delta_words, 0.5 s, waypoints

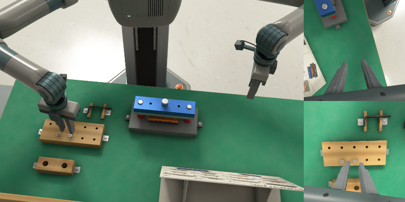R -306 1173 671, 0 100 0, 96 0 -28, 26. L 350 1059 761, 0 100 0, 28 0 96, 41. Base. Camera 2117, 0 83 56, 100 0 0

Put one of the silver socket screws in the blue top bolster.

R right 1 down 47 tipaway 0 L right 0 B500500500
